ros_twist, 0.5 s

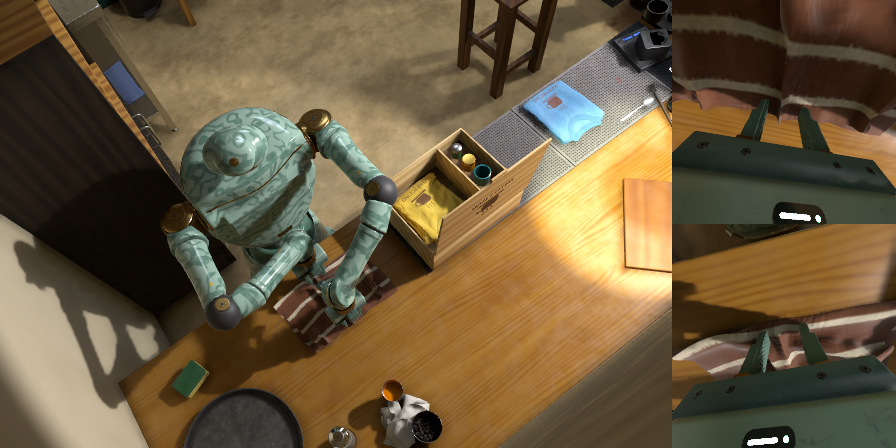R 366 -14 20, 11 0 -99, 0 100 0, 42. L 543 -10 19, 6 0 -100, 0 100 0, 42. Base. Camera 1050 -140 1650, -43 15 -89, 59 79 -15

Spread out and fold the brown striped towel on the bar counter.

right_twist: {linear: {x: -0.002, y: -0.001, z: 0.074}, angular: {x: 0.00, y: 0.00, z: 0.00}}
right_gripper: {position: 0.042}
left_twist: {linear: {x: -0.001, y: 0.001, z: 0.074}, angular: {x: 0.00, y: 0.00, z: 0.00}}
left_gripper: {position: 0.042}
cmd_vel: {linear: {x: 0.000, y: 0.000}, angular: {z: 0.000}}
